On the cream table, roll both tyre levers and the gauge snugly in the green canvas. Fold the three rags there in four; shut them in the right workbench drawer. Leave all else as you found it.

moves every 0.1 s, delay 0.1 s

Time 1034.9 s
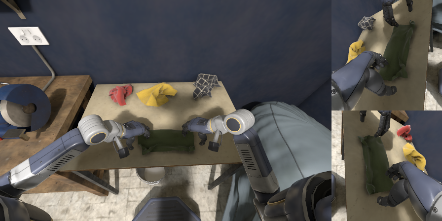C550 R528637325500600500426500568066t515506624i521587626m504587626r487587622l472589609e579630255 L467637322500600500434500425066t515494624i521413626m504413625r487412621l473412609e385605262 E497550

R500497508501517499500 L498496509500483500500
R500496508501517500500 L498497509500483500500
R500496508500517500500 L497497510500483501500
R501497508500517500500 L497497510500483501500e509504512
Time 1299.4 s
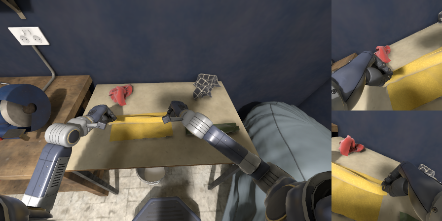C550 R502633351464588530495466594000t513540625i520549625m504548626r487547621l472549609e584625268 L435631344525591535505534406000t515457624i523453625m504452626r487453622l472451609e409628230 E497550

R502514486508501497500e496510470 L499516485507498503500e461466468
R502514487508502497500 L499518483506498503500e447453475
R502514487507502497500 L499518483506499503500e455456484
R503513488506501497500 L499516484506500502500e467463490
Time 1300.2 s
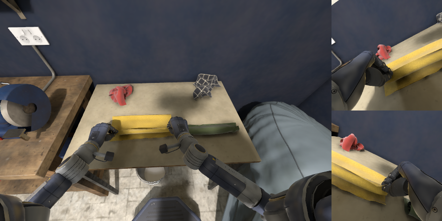C550 R502642343470583547496450586000t513540625i520548625m504548626r487547621l472549609e584628253 L435641335519584550505550414000t515457624i523453625m504452626r487453622l472451609e388607218 E497550

hold
hold
R503491511495500500500 L496491510494500500500
R503482523490499501500e491500528 L494481522490500499500
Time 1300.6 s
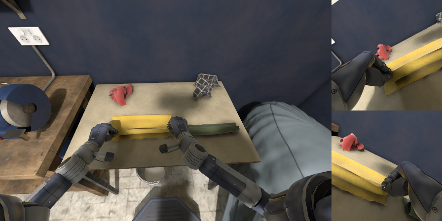C550 R502640345470584545496452588000t513540625i520548625m504548626r487547621l472549609e582629255 L435640336519586548505548412000t515457624i523452625m504452626r487453622l472451609e383604223 E497550

R501478528488499501500e496492544 L494476529488500498500
R501476529489499501500e502484553 L494475530488500498500
R501476527489499501500 L495475529488500499500
R501477526489500501500 L496476527488500499500
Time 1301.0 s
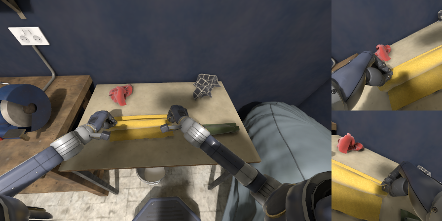C550 R502632355467590528495468595000t513540625i520549625m504548626r487547621l472549609e582623275 L434631347523592531504531405000t515457623i523452625m504452627r487453622l472451609e371580248 E497550

R501477526489500500500 L496476526489500498500
R500478527489500500500 L496477527489500498500
R500479527488500501500e497468539 L496477528489499499500
R500480526488500501500e495467535 L496476529489499499500e517454534
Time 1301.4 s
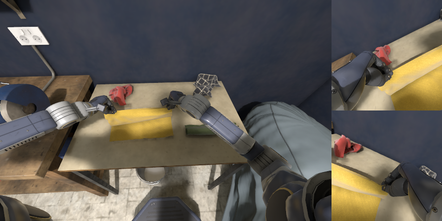C550 R501624366466593512495485599000t513540625i520549625m504549626r487547621l472549609e581610294 L433622358526595515505514401000t515456623i523452625m504452627r487453622l472451609e373553266 E497550

R500484525489500500500 L497481527489499499500e515480529
R499489525489500500500 L497486525489499500500
R499493524489500499500 L497489524489500500500
R499494522490500499500 L498490523490500500500
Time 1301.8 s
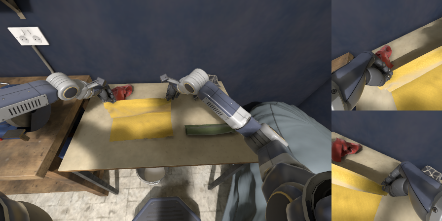C550 R500620376466594496494502600000t513540625i520549625m504549626r487547621l472549609e576599305 L432617368527596499505497400000t515456623i523452625m504452627r487453622l472451609e379549277 E497550

R501498507496500500500 L500496508496500500500
R503502490503500500500 L501501490503500501500
R503504480507501500500 L501504479507500501500e492493483
R503505478508500501500 L501504478508499501500
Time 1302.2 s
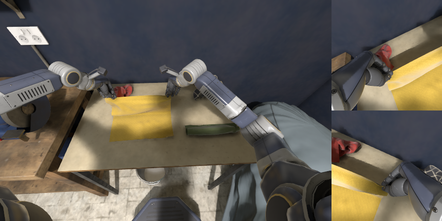C550 R501621375466594497495502600000t513540625i520549625m504549626r487547621l472549609e577601304 L433618366527596499505498400000t515456623i523452625m504452627r487453622l472451609e378548276 E497550

R503507480508500501500e511517482 L500506480508499501500
R504508481508500500500 L500508481508500501500
R504511479509500500500 L501511478509500501500
R503515475510500499500 L501515475510499502500
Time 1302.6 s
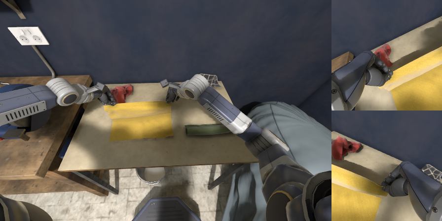C550 R501625367466593509495489599000t513540625i520549625m504549626r487547621l472549609e581610294 L433622358527596511505510401000t515456623i523452625m504452627r487453622l472451609e374550268 E497550

R503516473511501499500 L501516474511499503500
R504517474512501499500e503526461 L500516474512499503500
R504517475512500499500 L500517475512499502500
R504516476511500499500 L500516476511499502500
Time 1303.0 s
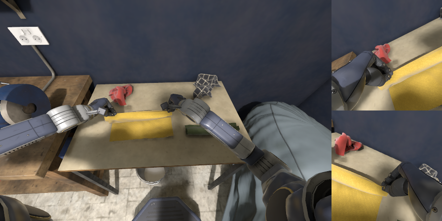C550 R502633356467591525495472596000t513540625i520549625m504549626r487547621l472549609e582622277 L434630348524593528505527404000t515456623i523452625m504452627r487453622l472451609e370574252 E497550

R503510484507500499500 L500510485507499502500
R502503494 L499503495
hold
L497500501500500501500
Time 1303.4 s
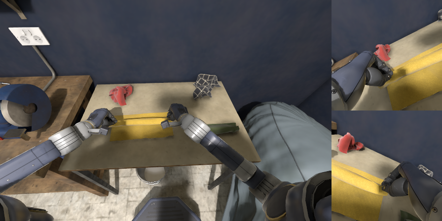C550 R502635353467589531495466594000t513540625i520549625m504549626r487547621l472549609e581626269 L434633344523591534505533406000t515456623i523452625m504452627r487453622l472451609e371584244 E497550

hold
hold
hold
L498499501
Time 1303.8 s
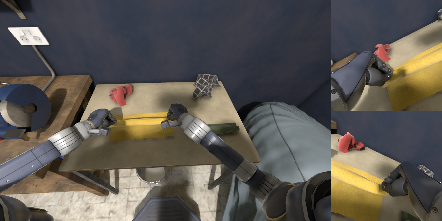C550 R502635353467589531495466594000t513540625i520549625m504549626r487547621l472549609e581626269 L434633344523591534504534406000t515456623i523452625m504452627r487453622l472451609e371584244 E497550

R503501499 L498500500500499501500
R503506493503501499500 L498505493503499502500
R503510485507502498500 L498511486506498502500
R503511481508502498500 L498513483508498502500
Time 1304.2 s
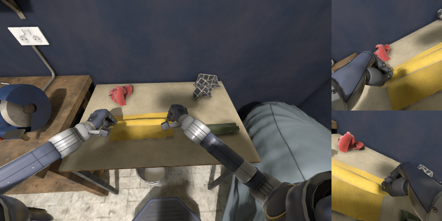C550 R502638349469588535495462592000t513540625i520549625m504549626r487547621l472549609e579629262 L434635341522590538505538408000t515456623i523452625m504452627r487453622l472451609e374591237 E497550

R504511482508501498500 L498514483508498503500
R504513483508501498500 L499515485508499503500
R504514484507502498500 L499515486507499503500e524522466
R504512486506502497500 L498514486506498503500e513508477
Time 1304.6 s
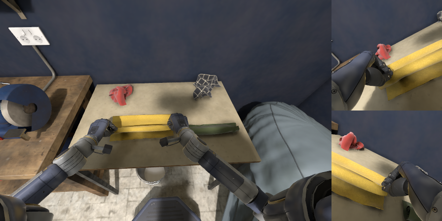C550 R502642344471584545496452588000t513540625i520549625m504549626r487547621l472549609e581630251 L435640336519586548505548412000t515456623i523452625m504452627r487453622l472451609e385604221 E497550

R503510489505502497500 L497513487505498503500e501495489
R503509490505502497500 L497512488504498503500e493488497
R503508491505502497500e509495501 L497511489503498503500e492488501
R504506494 L497507493502499502500e494492502
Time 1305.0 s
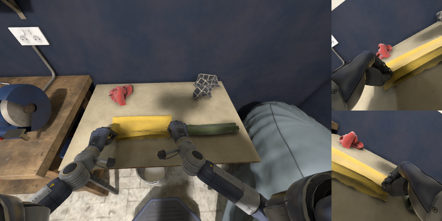C550 R502646339475581553496444583000t513540625i520549625m504549626r487547621l472549609e584628249 L435646330515582555505555417000t515456623i523452625m504452627r487453622l472451609e384602218 E497550

Le496495501
hold
hold
hold
hold
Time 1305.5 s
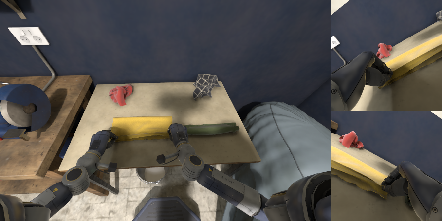C550 R502647338476581554496444583000t513540625i520549625m504549626r487547621l472549609e584628250 L435646330515582556504556417000t515456623i523452625m504452627r487453622l472451609e384601218 E497550

hold
hold
R500499499500500500500 L500499499500500500500
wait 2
R502501500
hold
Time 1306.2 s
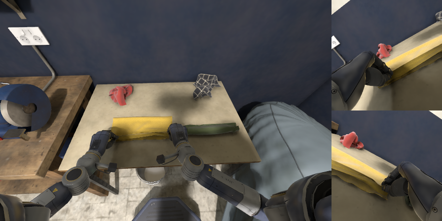C550 R502646338475581553496444583000t513540625i520549625m504549626r487547621l472549609e584628250 L436646330515582556504556417000t515456623i523452625m504452627r487453622l472451609e384601218 E497550

hold
hold
R501499499 L501499499
hold
L500500499500500500500
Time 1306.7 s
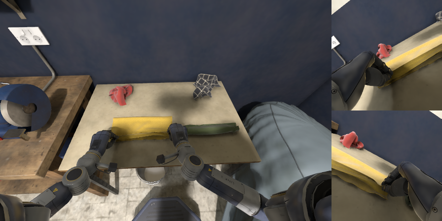C550 R502646338476581553496444583000t513540625i520549625m504549626r487547621l472549609e584628250 L436646330515582556504556417000t515456623i523452625m504452627r487453622l472451609e384601218 E497550

hold
hold
Rt503517493i500492497m500497497r500504501l499504501 Lt502488495i497506497m501502497r500497500l499497500
Rt502501498i501507501m499510500r500511501l500509501 Lt501503499i498494500m500489500r500490500l499487501
Rt502487499i501518500m500521501r499520500l499518501 Lt500517501i498483501m500484500r499481500l499482501
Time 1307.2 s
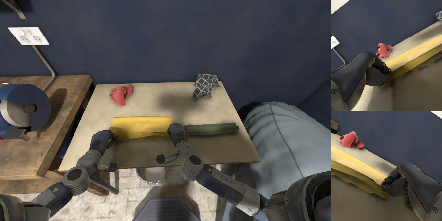C550 R502646338476581553496444583000t513540625i520549625m504549626r487549622l472551610e584628250 L436646330515582556504556417000t515455623i523450626m504451626r488451622l472449609e384601218 E497550

Rt502484500i501520500m500516500r500515500l500518500 Lt500521501i500486499m500481499r500485500l501482500
R500500499t501484500i500518498m501512499r501508499l501512499 Lt500518502i499483500m501485499r501492499l501490499
Rt500493500i500508499r501506500l501507499 Lt500508501i499491500m500493500r501494500l501494499
Rt500496500i500502500 Li499496500m500498500r500495500
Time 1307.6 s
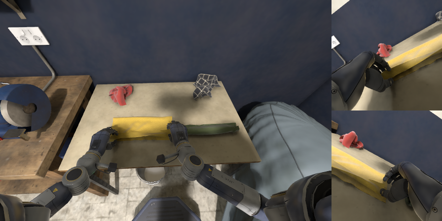C550 R502646338476581554496444583027t515527624i521570625m504568625r488565622l472569610e584628250 L435646330515582556504556417029t515475624i522432625m504430625r488435621l472430610e384601218 E497550

Rm500501500 Lm500501500
Rt499496501 Lt500499500
Ri500499500
Rt499496501
Rt500495501
hold
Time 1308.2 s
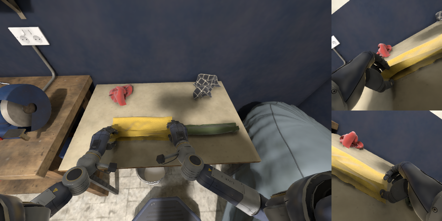C550 R502646338476581553496444583029t515526624i521569625m504570625r488570622l472572609e584628250 L436646330515582556504556417030t515476625i521431626m504430625r488430622l472428609e384601218 E497550

hold
Rt500495501
Rt499494501 Li500500501
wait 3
R503501498493502496500t500494501 L497500500493498502500
R505501497486503493500t500493501 L494501500486497504500
R503502497484503492500 L495501500483498505500
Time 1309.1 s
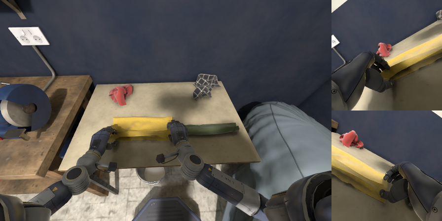C550 R503646338479585548496450587029t517525624i521569625m504570625r488570622l472572609e581630251 L435647330513586550505550413030t515476625i521431626m504430625r488430622l472428609e377594228 E497550

R502501496484502492500t497494501 L497501499483498504500i500499499
R502500495484502492500 L499500498483497504500
R502501493484502493500t495494501 L499499497483497504500
R501502486486501494500t496496500 L500499491486499504500i499499500
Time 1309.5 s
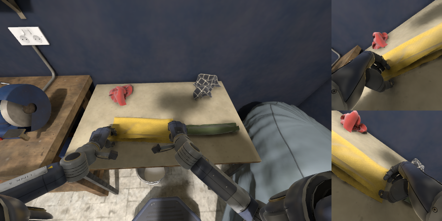C550 R504647335492597523495477597034t515520625i521569625m504570625r488570622l472572609e561636247 L433647328505597524506524403030t515476625i522431625m504430625r488430622l472428609e370578249 E497550

R501501481489501494500t498500500 L501500484489499504500m500501500e500478523
R502500479491501494500t500502499 L502500481490499504500e500482517
R503498480492500495500t501504499 L502499482491500504500e501483515
R505491488494498497500t502504499 L499491490493502503500
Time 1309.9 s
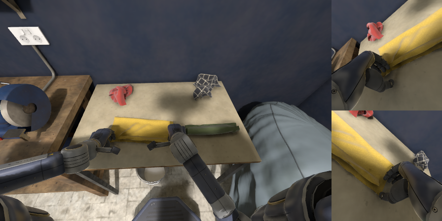C550 R505648327499600509495491599033t513521625i521569625m504570625r488570622l472572609e550637242 L433648322499599510506510401030t515475625i521430625m504431625r488430622l472428609e370569256 E497550

R506483497495496499500 L495482498494505501500i500501500
R506478501495494499500 L494478501495506500500
R507477503496493499500 L493477502496505500500
R509478510499492500500 L491479509497502500500
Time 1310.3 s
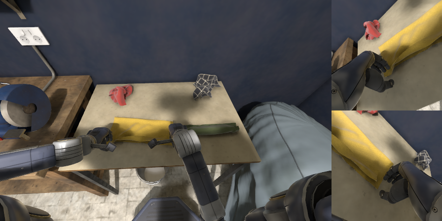C550 R507641325501600501488499599030t515524624i521569625m504570625r488570622l472572609e527634239 L431641320498600502499502400030t515476625i521431625m504431625r488430622l472428609e371552257 E497550

R510479517501490501500 L489481517499498500500e505474502
R511479521502488501500e456482524 L488482520500496500500e501491496
R510480520502489500500e455477526 L486483519500496500500e498502492
R508484514502492500500e467480521 L488487513
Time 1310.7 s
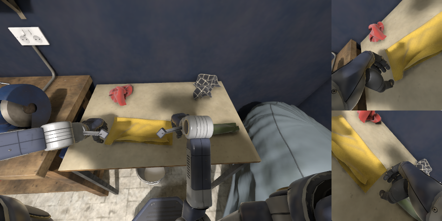C550 R511630334500600502471498596030t515524624i521569625m504570625r488570622l472572609e509626249 L424631329498600500502500400030t515476625i521431625m504431625r488430622l472428609e372545256 E497550

R506488509502494500500e475482515 L494491508501498500500
R506491507502495500500e469474511 L497492507e500501499
R506491509502496501500e455457511 L496493507500499500500e498505498
R504492508501496501500e447437512 L495494506500498500500e498505498
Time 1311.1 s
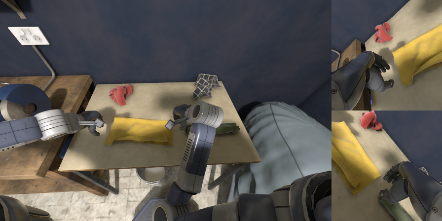C550 R514626338499600505464495593030t515524624i521569625m504570625r488570622l472572609e494613255 L422628332498600500504500400030t515476625i521431625m504431625r488430622l472428609e372545255 E497550

R502495503500497500500e461446508 L496495504e499504499
R500498499500498499500e484475502
hold
hold
